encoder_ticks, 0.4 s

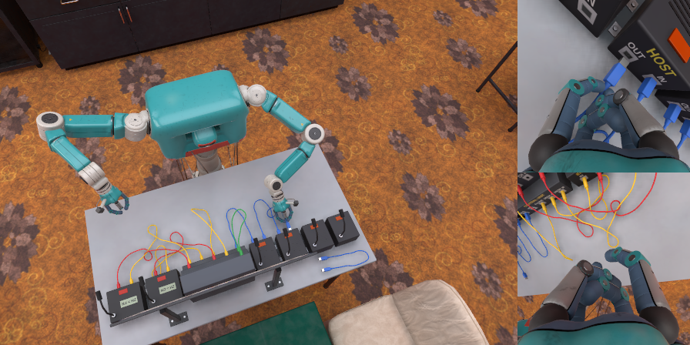R joints 87 118 -78 130 -72 63 6, 358 -412 290, 38 18 -91, -83 -38 -42, 0, tips 0 18 96, 11 0 123, 0 -16 67, -12 0 123. L joints 57 53 -76 106 -152 70 79, 537 260 34, 62 12 -77, 78 -5 62, 0, tips 0 -18 95, 7 0 121, 0 16 67, -7 0 121. Torso joints 502. Base. Camera 1049 -81 1659, -44 16 -88, 33 94 1
3037,3388,1163,3530,1232,2764,2122,0,0,18,96,11,0,123,0,-16,67,-12,0,123,2691,2650,1180,3254,316,2847,2942,0,0,-18,95,7,0,121,0,16,67,-7,0,121,502,0,0,2048

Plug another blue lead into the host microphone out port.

3037,3388,1163,3530,1232,2764,2122,0,0,23,85,11,0,123,0,-16,75,-12,0,122,2692,2646,1181,3245,315,2843,2939,0,0,-23,85,-6,0,113,0,16,75,5,0,113,502,0,0,2048
